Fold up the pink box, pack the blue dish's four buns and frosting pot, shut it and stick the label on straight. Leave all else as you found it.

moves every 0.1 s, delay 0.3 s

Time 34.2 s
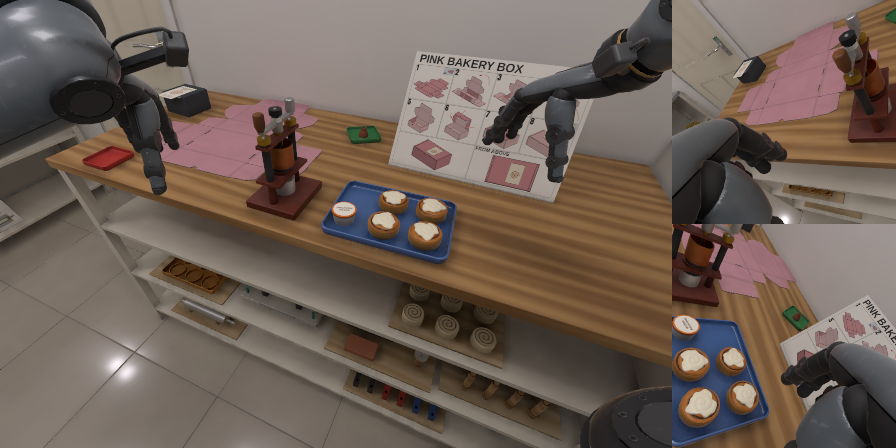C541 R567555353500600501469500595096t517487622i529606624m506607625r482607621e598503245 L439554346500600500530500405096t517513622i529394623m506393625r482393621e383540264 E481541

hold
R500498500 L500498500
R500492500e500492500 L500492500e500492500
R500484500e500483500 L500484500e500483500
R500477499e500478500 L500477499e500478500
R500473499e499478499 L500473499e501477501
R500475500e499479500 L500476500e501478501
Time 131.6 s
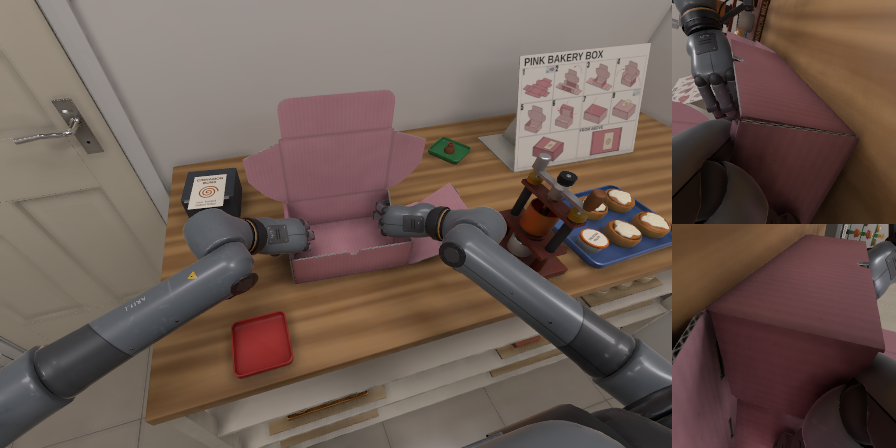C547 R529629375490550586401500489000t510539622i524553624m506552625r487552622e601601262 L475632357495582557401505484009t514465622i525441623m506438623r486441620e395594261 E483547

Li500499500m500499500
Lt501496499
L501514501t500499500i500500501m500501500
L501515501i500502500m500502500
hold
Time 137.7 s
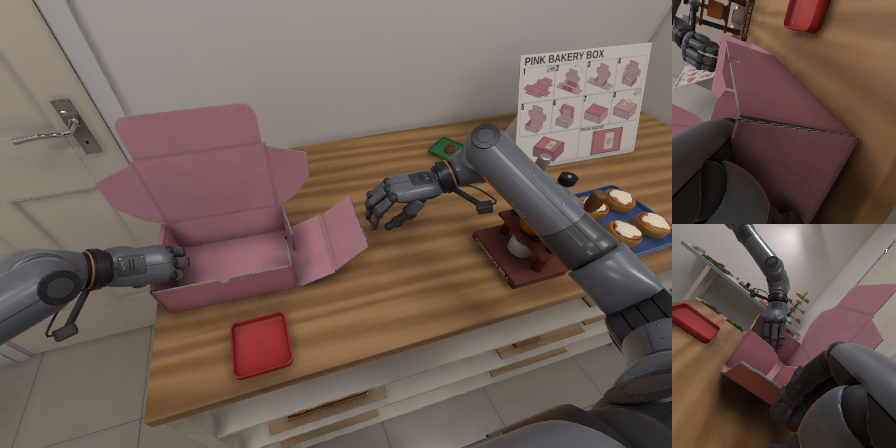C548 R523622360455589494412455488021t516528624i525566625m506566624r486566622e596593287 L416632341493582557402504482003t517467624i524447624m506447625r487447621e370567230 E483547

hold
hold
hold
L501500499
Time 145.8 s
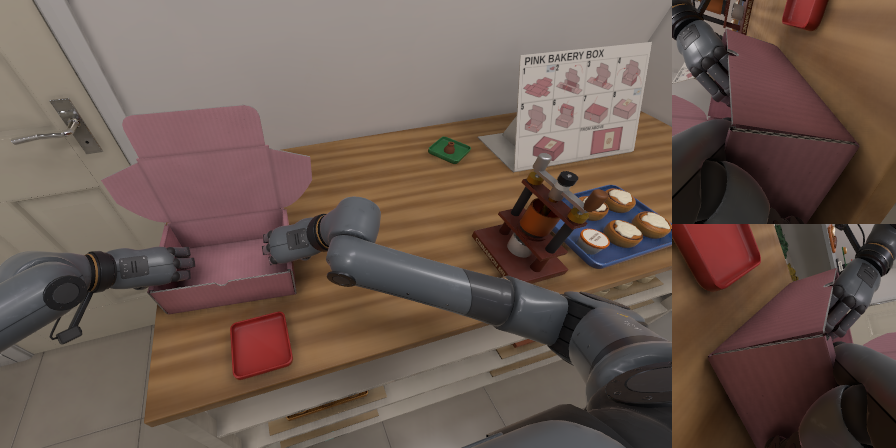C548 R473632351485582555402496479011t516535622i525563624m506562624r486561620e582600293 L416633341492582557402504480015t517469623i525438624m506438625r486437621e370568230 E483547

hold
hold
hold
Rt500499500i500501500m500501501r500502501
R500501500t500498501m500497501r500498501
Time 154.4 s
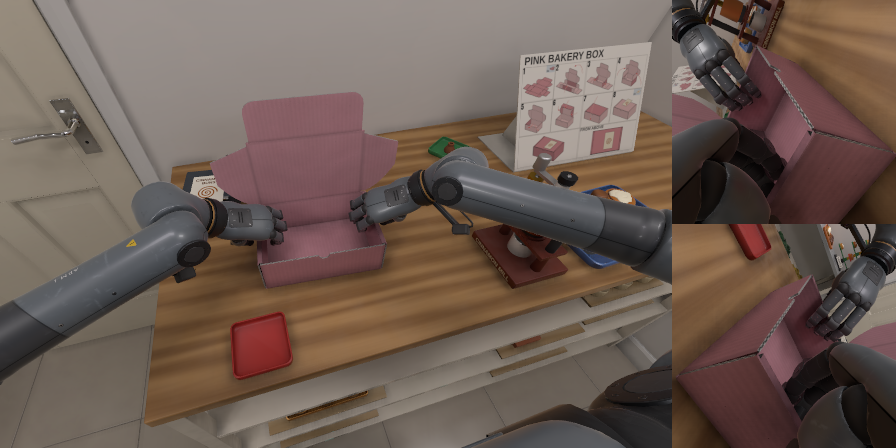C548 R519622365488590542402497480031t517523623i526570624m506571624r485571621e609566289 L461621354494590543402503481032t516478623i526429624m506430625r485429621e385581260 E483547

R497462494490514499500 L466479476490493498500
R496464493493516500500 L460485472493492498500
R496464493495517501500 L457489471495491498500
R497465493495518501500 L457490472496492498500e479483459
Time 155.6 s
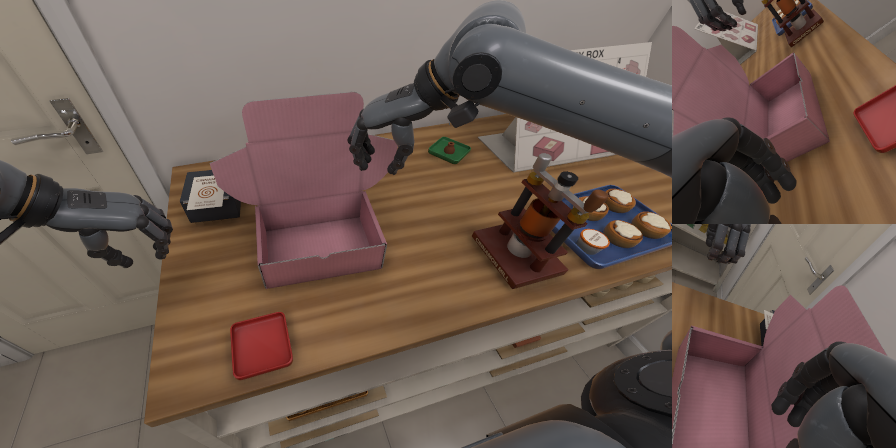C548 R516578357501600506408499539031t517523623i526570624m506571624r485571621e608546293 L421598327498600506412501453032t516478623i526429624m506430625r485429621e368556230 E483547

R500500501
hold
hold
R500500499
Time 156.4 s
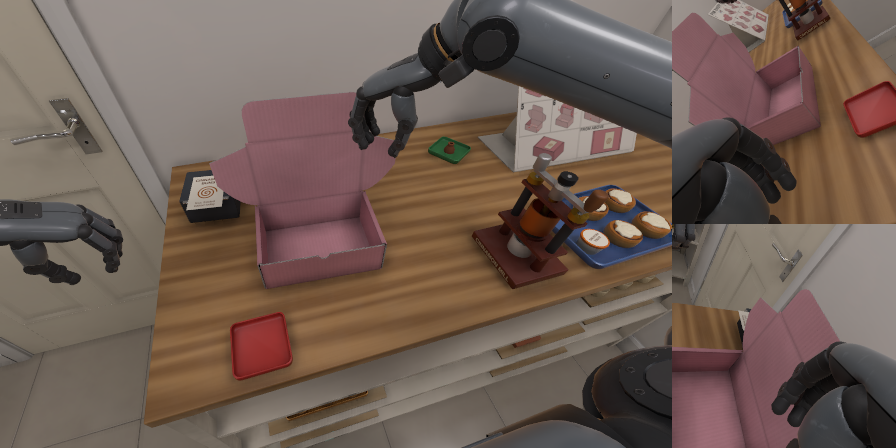C548 R515567355500600500417500556031t517523623i526570624m506571624r485571621e607543293 L407595318500600500416500445032t516478623i526429624m506430625r485429621e368548219 E483547

L500500499
hold
R500498500e500495499 L500498500e500495500
R500492500e500489499 L500492500e500489500
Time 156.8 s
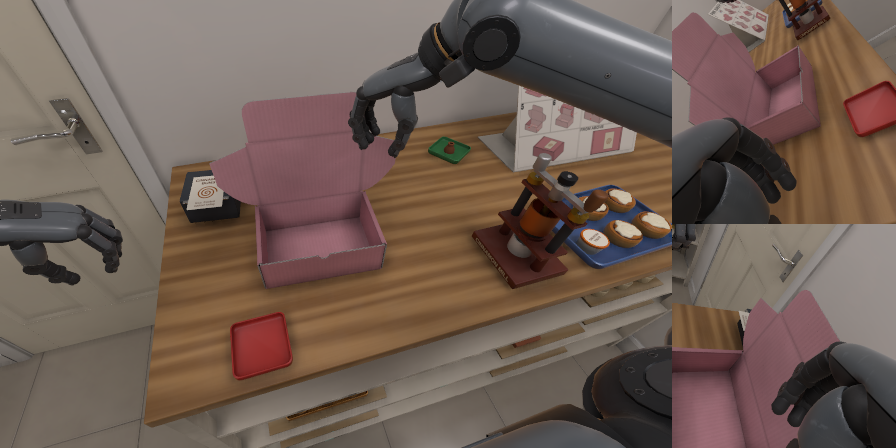C548 R515567355500600500417500556031t517523623i526570624m506571624r485571621e607543293 L407595317500600500416500445032t516478623i526429624m506430625r485429621e368548219 E483547

R500483500e500483500 L500483500e500483500
R500477499e500479501 L500478499e500478500
R500477499e500477500 L500478499e500477500
R500482499e500480500 L500482499e500481500
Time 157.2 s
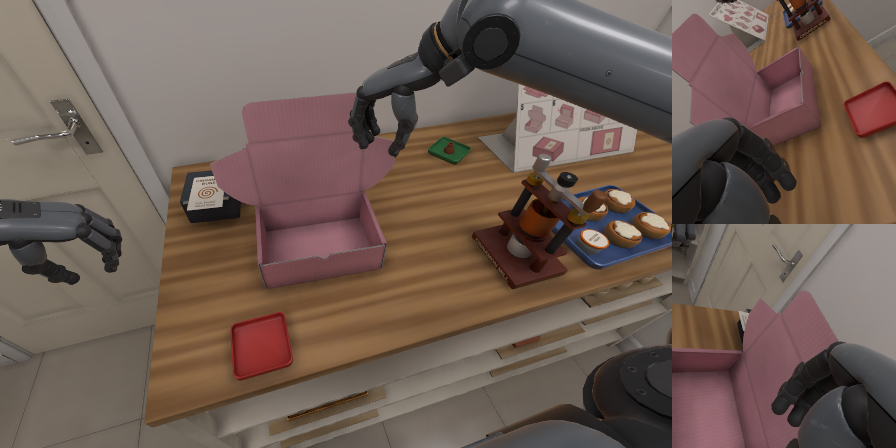C548 R515567355500600500417500556031t517523623i526570624m506571624r485571621e607541293 L407595317500600500416500445032t516478623i526429624m506430625r485429621e368546219 E483547

R500490500e500489500 L500490500e500489500
Re500497500
hold
hold
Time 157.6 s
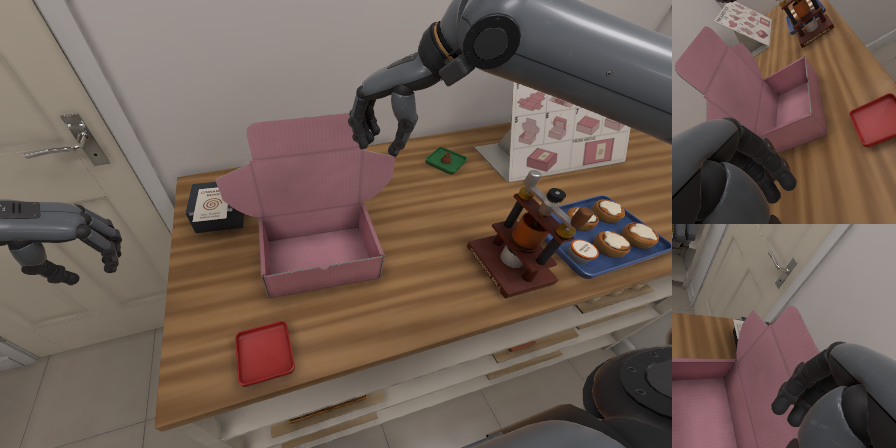C548 R515567355500600500417500556031t517523623i526570624m506571624r485571621e607542293 L407595317500600500416500445032t516478623i526429624m506430625r485429621e368547219 E483547

L500499500
hold
B500500505
B500500519
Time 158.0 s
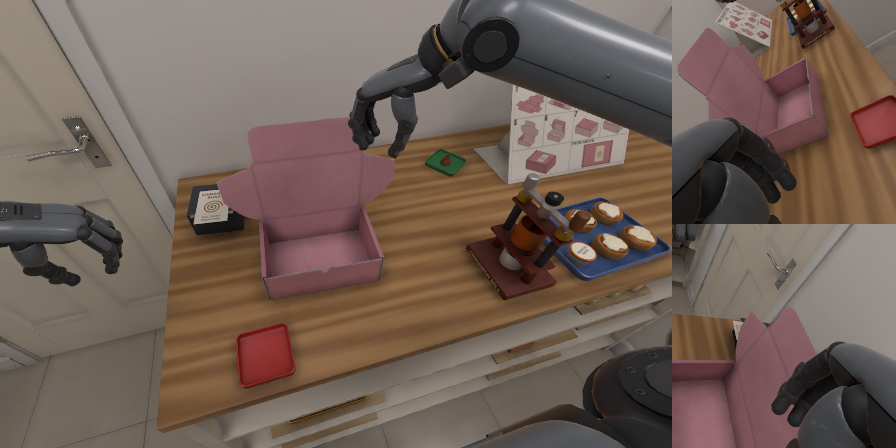C548 R515567355500600500417500556031t517523623i526570624m506571624r485571621e607543293 L407595317500600500416500445032t516478623i526429624m506430625r485429621e368547219 E483547

R499500500 L499500499500499500500 B500500539
B500500556
R496499499 B500500564
B500500564
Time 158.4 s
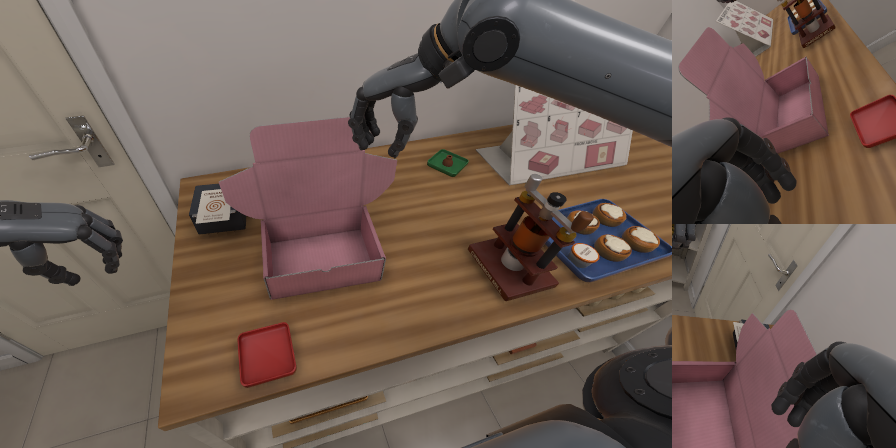C548 R515567355500600500417500556031t517523623i526570624m506571624r485571621e607543293 L407595317500600500416500445032t516478623i526429624m506430625r485429621e368547219 E483547

B500500557
B500500545
R503500500 B500500527
B500500509
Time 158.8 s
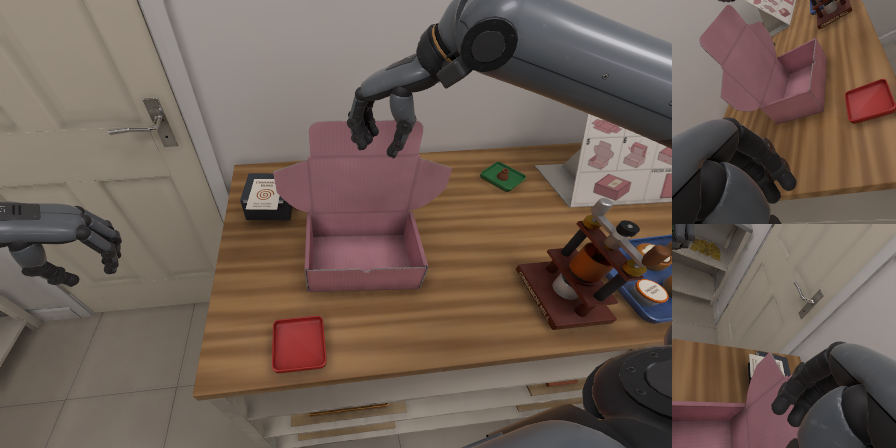C548 R515567355500600500417500556031t517523623i526570624m506571624r485571621e607543293 L407595317500600500417500444032t516478623i526429624m506430625r485429621e369546219 E483547

R503500500 L502500501 B500500500
B500500500
B500500503
B500500506
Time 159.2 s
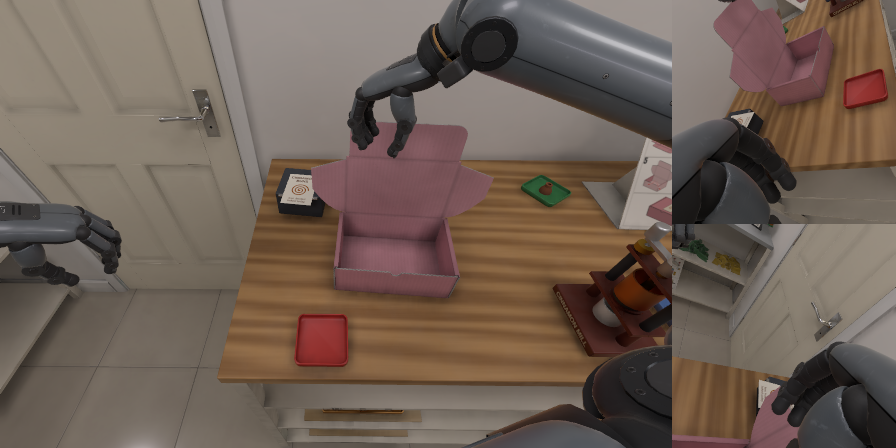C548 R515567355500600500417500556031t517523623i526570624m506571624r485571621e607543293 L407595317500600500417500444032t516478623i526429624m506430625r485429621e368546219 E483547

B500500508
B500500510
B500500511
B500500512
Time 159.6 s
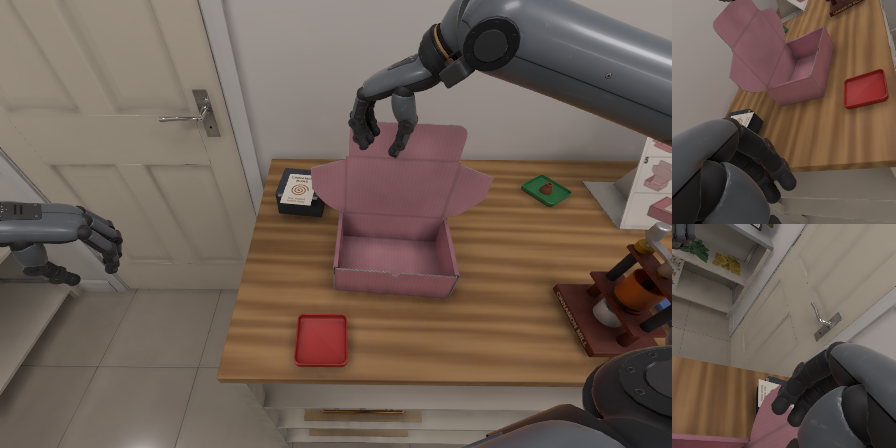C548 R515567355500600500417500556031t517523623i526570624m506571624r485571621e607542293 L407595317500600500417500444032t516478623i526429624m506430625r485429621e368547219 E483547

B500500513
B500500514
B500500515
B500500515
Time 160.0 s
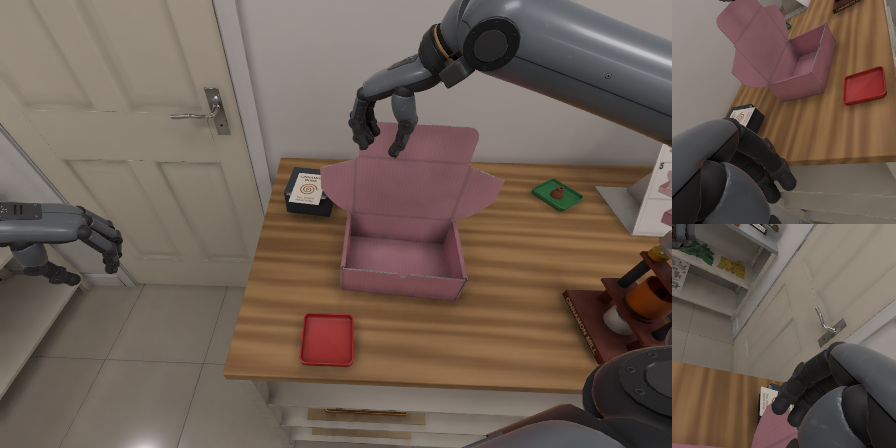C548 R515567355500600500417500556031t517523623i526570624m506571624r485571621e607543293 L407595317500600500417500444032t516478623i526429624m506430625r485429621e368547219 E483547

B500500516
B500500516
B500500517
B500500517
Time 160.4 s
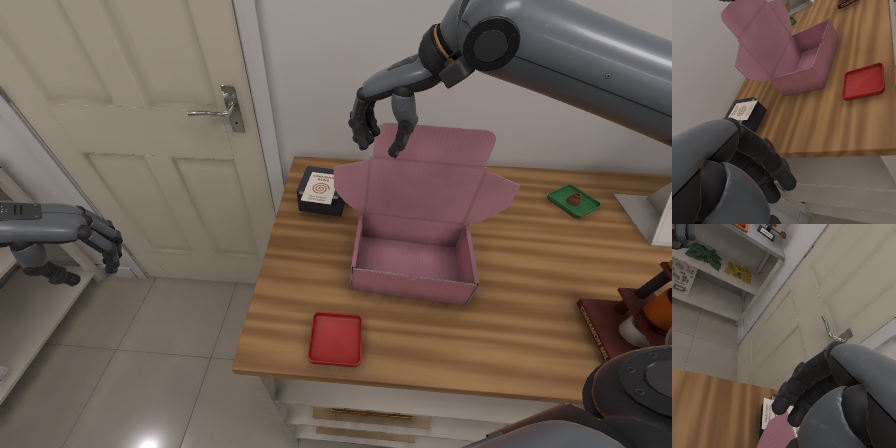C548 R515567355500600500417500556031t517523623i526570624m506571624r485571621e607543293 L407595317500600500417500444032t516478623i526429624m506430625r485429621e368547219 E483547

B500500518
B500500518
B500500518
B500500518
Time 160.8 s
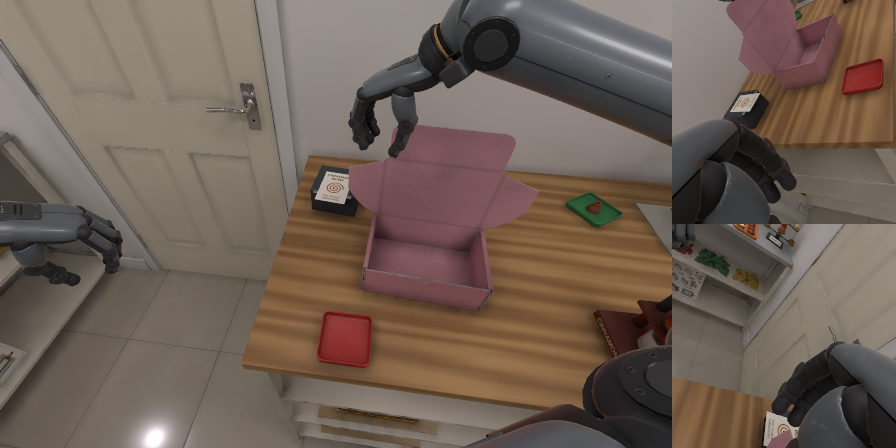C548 R515567355500600500417500556031t517523623i526570624m506571624r485571621e607543293 L407595317500600500417500444032t516478623i526429624m506430625r485429621e368547219 E483547

B500500517
B500500517
B500500516
B500500516
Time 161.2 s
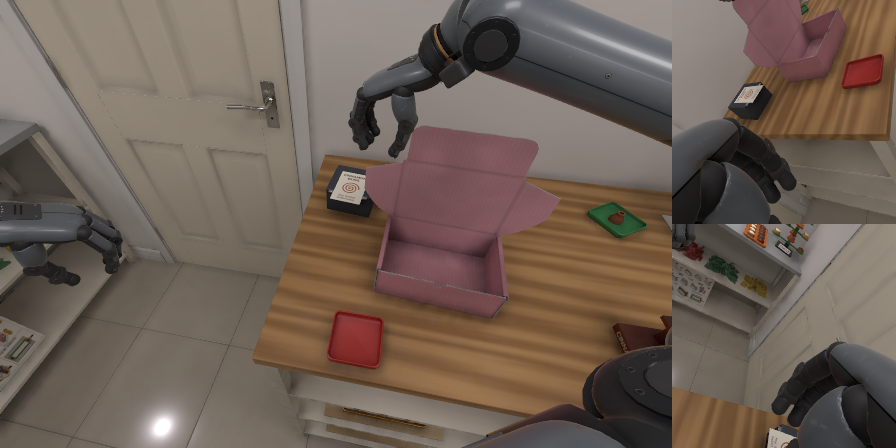C548 R515567355500600500417500556031t517523623i526570624m506571624r485571621e607543293 L407595317500600500417500444032t516478623i526429624m506430625r485429621e368547219 E483547

B500500515
B500500514
B500500512
B500500511
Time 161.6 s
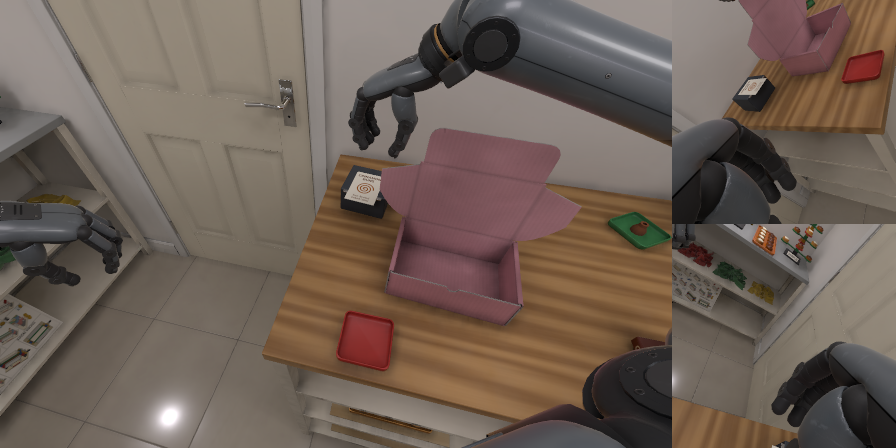C548 R515567355500600500417500556031t517523623i526570624m506571624r485571621e607543293 L407595317500600500417500444032t516478623i526429624m506430625r485429621e368547219 E483547

B500500510
B500500510
B500500508
B500500506
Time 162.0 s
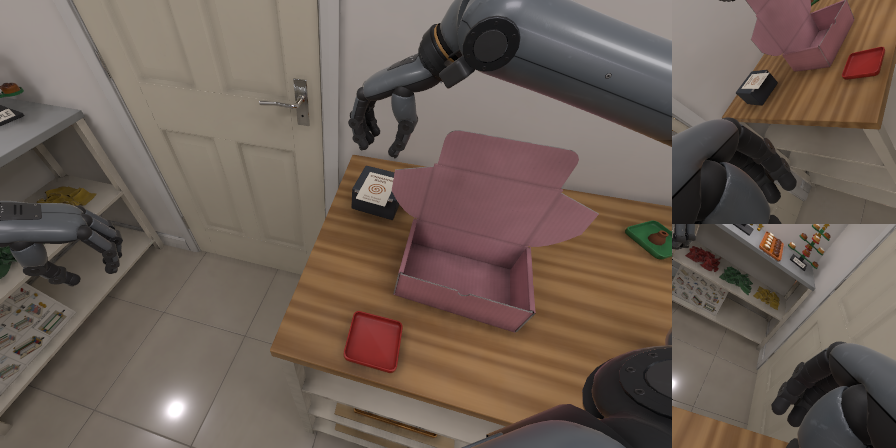C548 R515567355500600500417500556031t517523623i526570624m506571624r485571621e607543293 L407595317500600500417500444032t516478623i526429624m506430625r485429621e368547219 E483547

B500500504
B500500503
hold
hold
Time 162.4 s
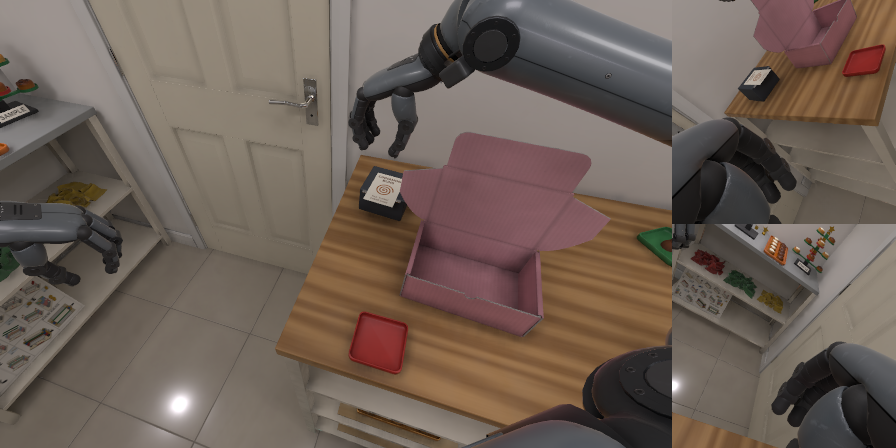C548 R515567355500600500417500556031t517523623i526570624m506571624r485571621e607543293 L407595317500600500417500444032t516478623i526429624m506430625r485429621e368547219 E483547

hold
hold
hold
hold
hold
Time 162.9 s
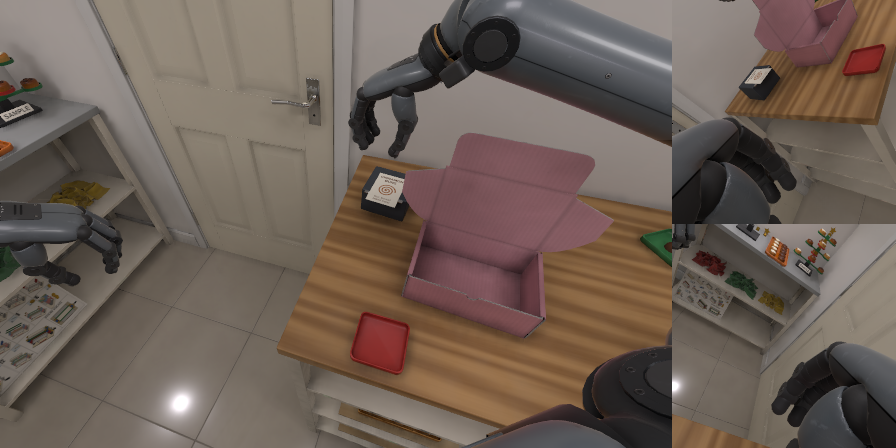C548 R515567355500600500417500556031t517523623i526570624m506571624r485571621e607543293 L407595317500600500417500444032t516478623i526429624m506430625r485429621e368547219 E483547

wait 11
B499500500
B494500502
B484500505
B472500509
B461500512
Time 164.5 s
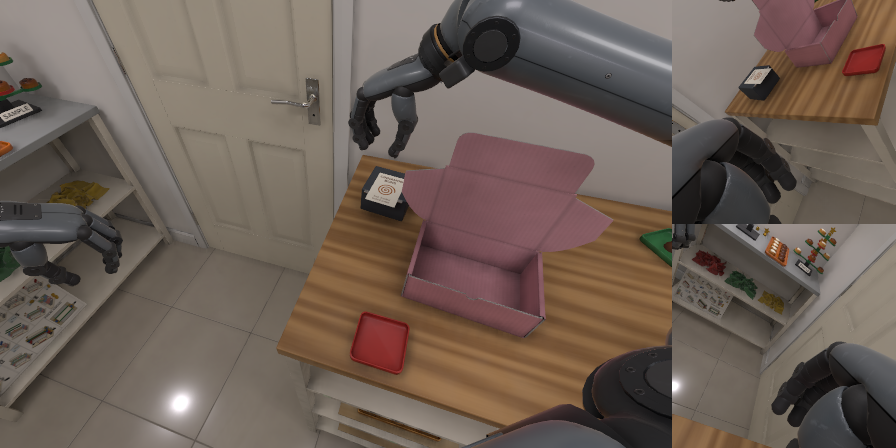C548 R515567355500600500417500556031t517523623i526570624m506571624r485571621e607543293 L407595317500600500417500444032t516478623i526429624m506430625r485429621e368547219 E483547

B452499515
B444499517
B438499518
B435499518
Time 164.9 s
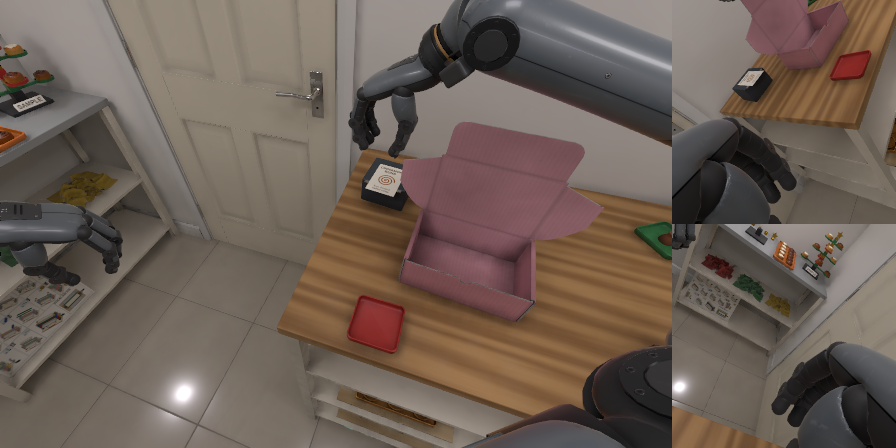C548 R515567355500600500417500556031t517523623i526570624m506571624r485571621e607543294 L407596317500600500417500444032t516478623i526429624m506430625r485429621e367547221 E483547

B433499520
B433499520
B436499518
B440499517
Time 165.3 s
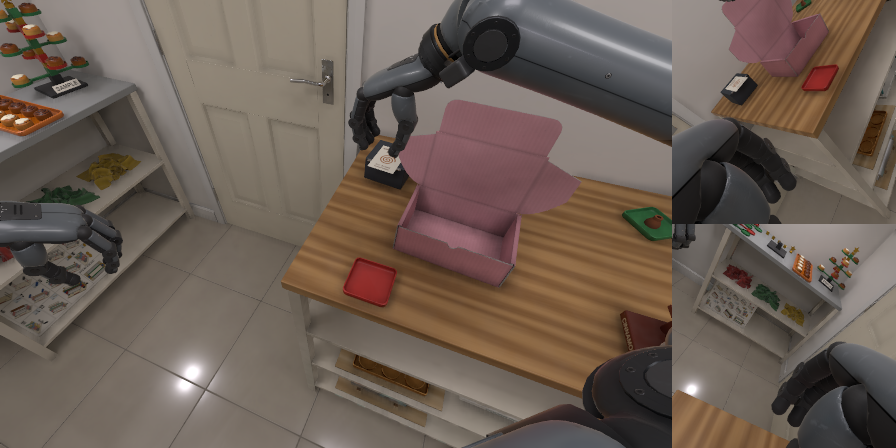C548 R515567355500600500417500556031t517523623i526570624m506571624r485571621e607543295 L407595317500600500417500444032t516478623i526429624m506430625r485429621e367547223 E483547

B445499516
B452499514
B461499511
B472499507
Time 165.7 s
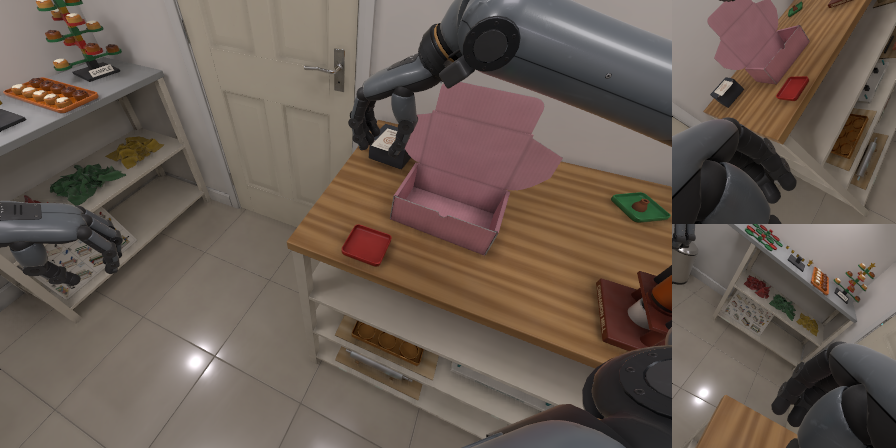C547 R515567355500600500417500556031t517523623i526570624m506571624r485571621e607543296 L407595318500600500417500444032t516478623i526429624m506430625r485429621e367547223 E483547

B483500503
hold
B502500494
B507500486
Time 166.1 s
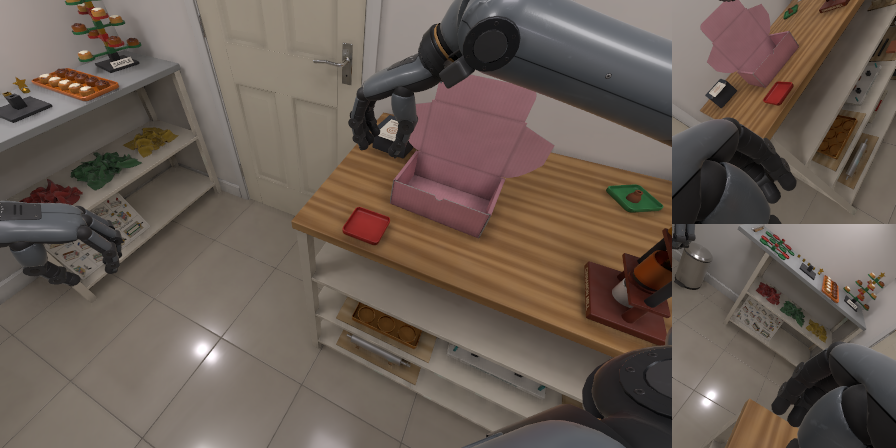C547 R515567355500600501417500556031t517523623i526570624m506571624r485571621e607543294 L407595318500600501417500444032t516478623i526429624m506430625r485429621e368547220 E483547

B511499475
R501500500 B514499466
R502500500 L502499501 B518499457
L502500502 B522499451
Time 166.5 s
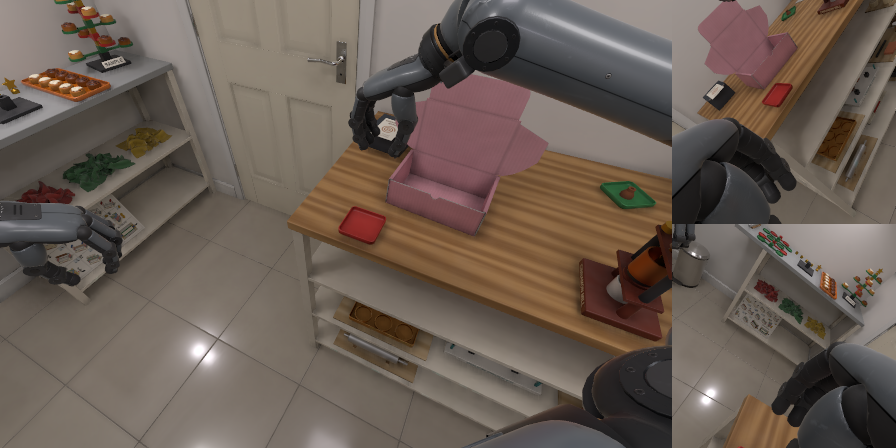C548 R515567355500600500417500556031t517523623i526570624m506571624r485571621e607542293 L407596317500600500417500444032t516478623i526429624m506430625r485429621e368547217 E483547

R501501502 B525498443
R501501502 B528498437
B530498432
B532498428
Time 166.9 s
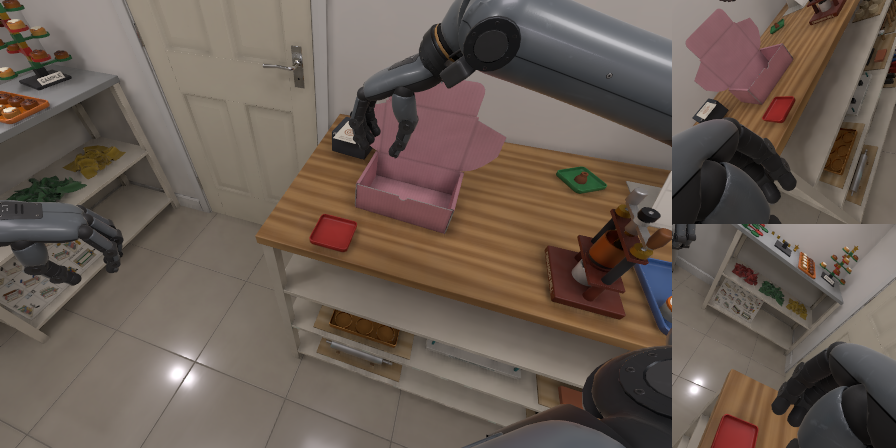C547 R515567355500600500417500556031t517523623i526570624m506571624r485571621e607542293 L407595318500600501417500444032t516478623i526429624m506430625r485429621e368547220 E483547

B533497423
B534497420
L501500501 B535497420
B535497421
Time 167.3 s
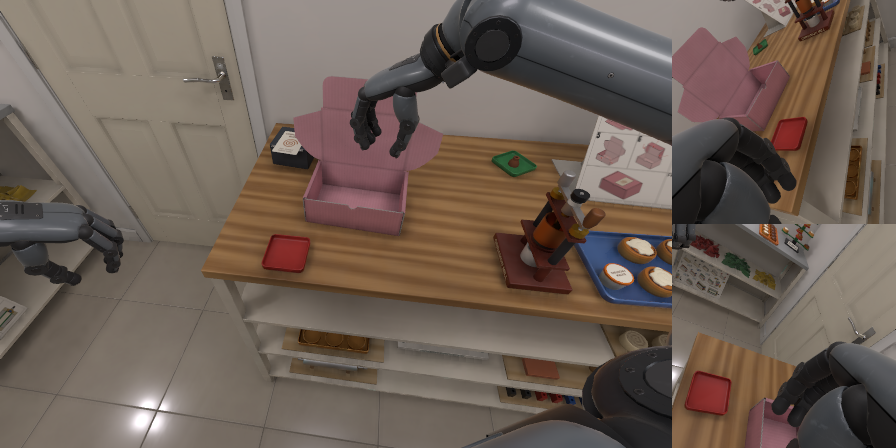C548 R516567355500600500417500556031t517523623i526570624m506571624r485571621e606542294 L407595318500600500417500444032t516478623i526429624m506430625r485429621e369547214 E483547

B535497421
B534497422
B532497427
B530497431
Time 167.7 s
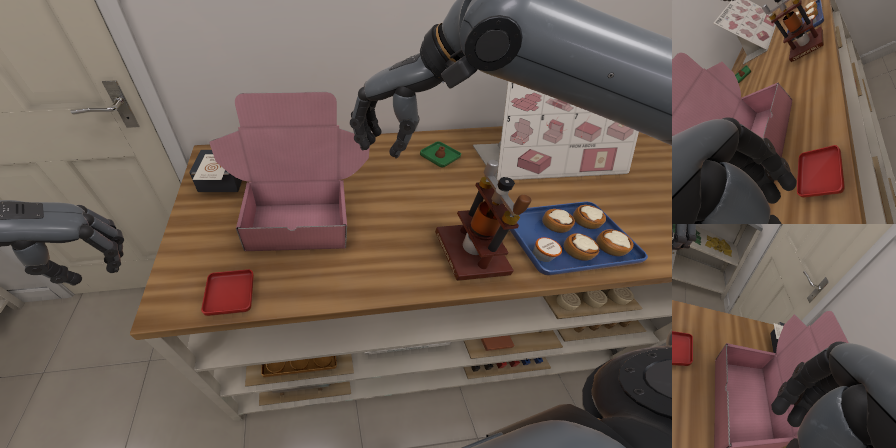C548 R516567355500600500417500556031t517523623i526570624m506571624r485571621e606542294 L408596318500600500417500444032t516478623i526429624m506430625r485429621e369547213 E483547

B528498437
B525498444
B521498452
L500499498 B518498458
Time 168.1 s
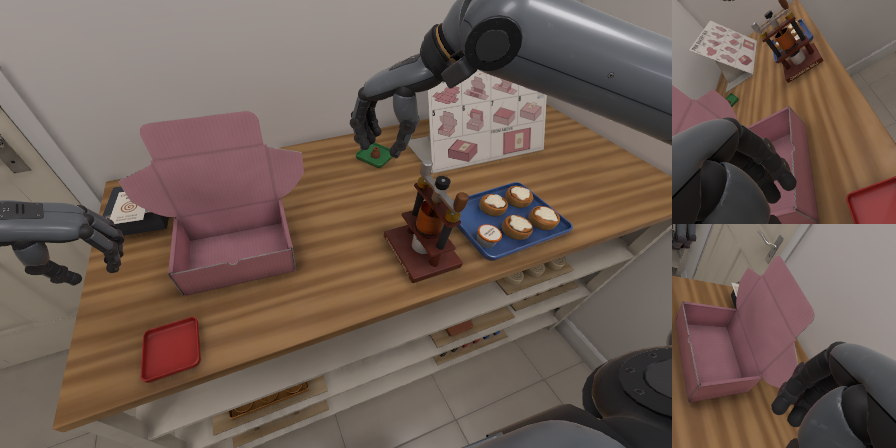C548 R516567355500600500417500556031t517523623i526570624m506571624r485571621e606542293 L407596318500600500417500444032t516478623i526429624m506430625r485429621e368547214 E483547

B515499466
R499499498 L500499498 B511499475
B506499484
R498499499 L498500498
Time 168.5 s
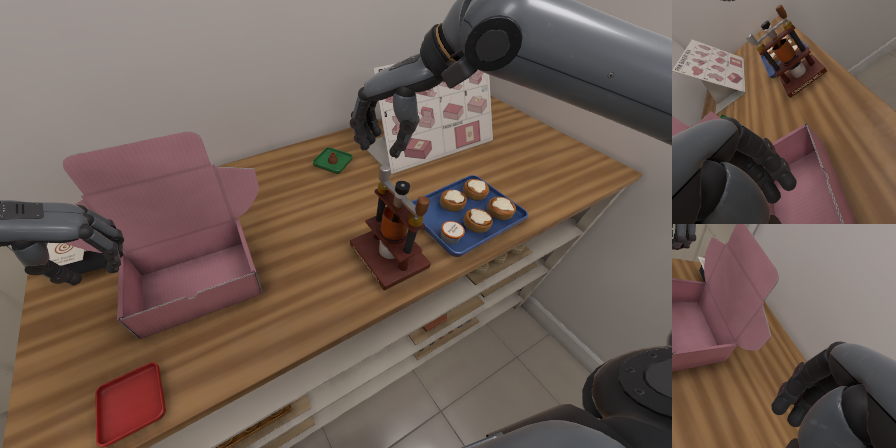C548 R516567355500600500417500556031t517523623i526570624m506571624r485571621e607542293 L408595318500600500417500444032t516478623i526429624m506430625r485429621e368547217 E483547

hold
hold
hold
hold
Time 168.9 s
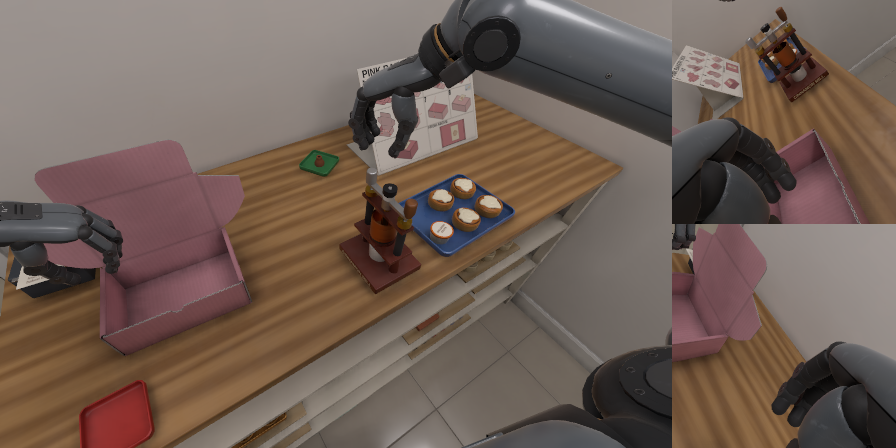C548 R515567355500600500417500556031t517523623i526570624m506571624r485571621e607542292 L407595317500600500417500444032t516478623i526429624m506430625r485429621e368547219 E483547

hold
hold
hold
hold
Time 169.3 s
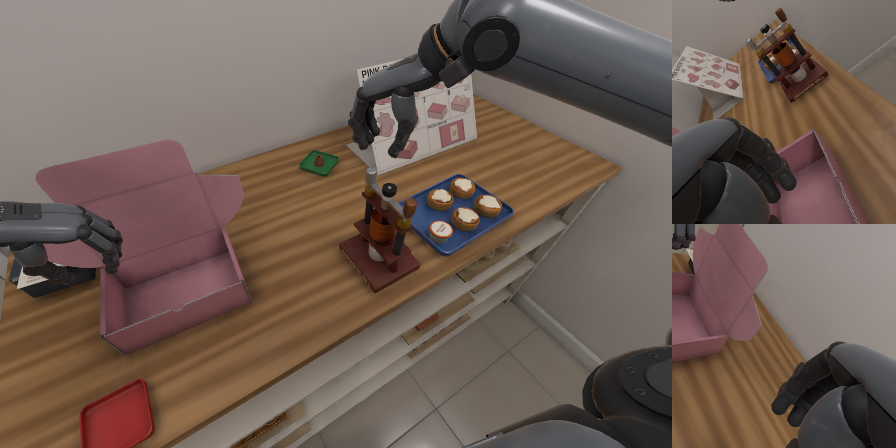C548 R515567355500600500417500556031t517523623i526570624m506571624r485571621e607543293 L407595317500600500417500444032t516478623i526429624m506430625r485429621e368547219 E483547

hold
B500500500
Rt500496501i500506502m500502501r500499499
Rt500485502i502517503m500511502r501488493
Rt500476501i502524501m500524502r502474477
Rt500473499i503528497m500530500r502471457
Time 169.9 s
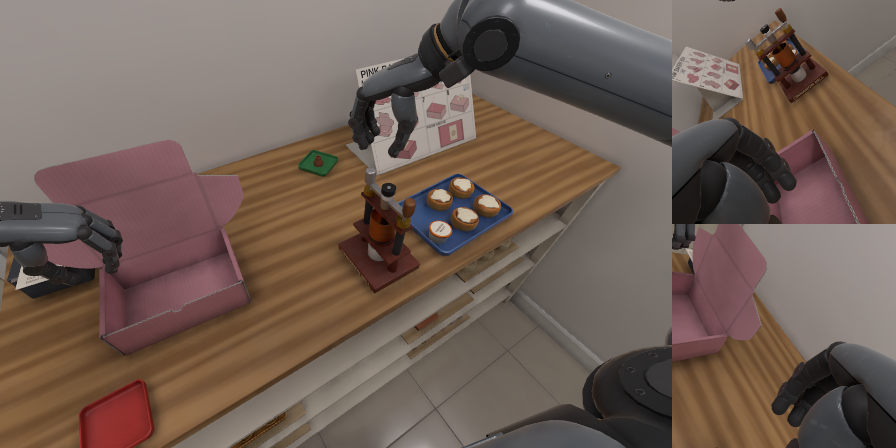C548 R515567355500600500417500556031t517523623i526570624m506571624r485571621e607543293 L407595317500600500417500444032t516478623i526429624m506430625r485429621e368547219 E483547

Rt500478497m500525498r501483459
Rr500496472
Rr500500490
Rr500501495
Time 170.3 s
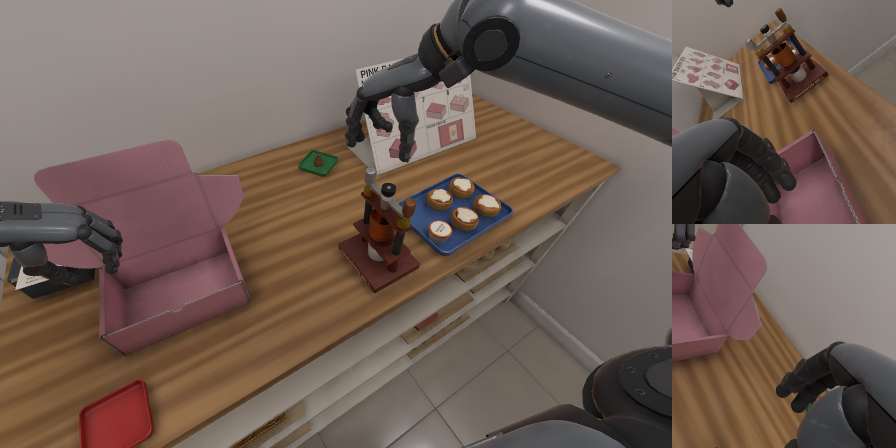C548 R515567355500600500417500556068t517505625i528591627m506588627r487550605e607543293 L407595317500600500417500444032t516478623i526429624m506430625r485429621e368547219 E483547

R503500502500501500500t500502501i499494501m500497500 L496500499
R518501513501504500500t500507502i499491501m500492500 L478501495500499500500
R535502525502508500500t500511502m500488500 L457501490
R543503531503510499500t500506501i500495500m500495500 L447501487500499500500
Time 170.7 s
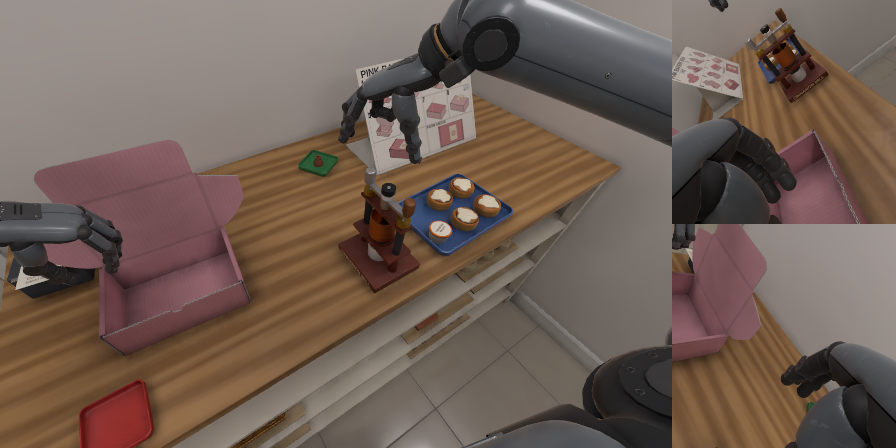C548 R515567355500600500417500556096t517488622i529606624m506607625r487540569e607543293 L407595317500600500417500444032t516478623i526429624m506430625r485429621e368547219 E483547

R544503532503510499500t500502500i500497500m500495500 L446501487500498500500
R544505532502510499500 L446502488
R543509530502510499500 L447502489499498500500
R542518526503510498500 L447502489
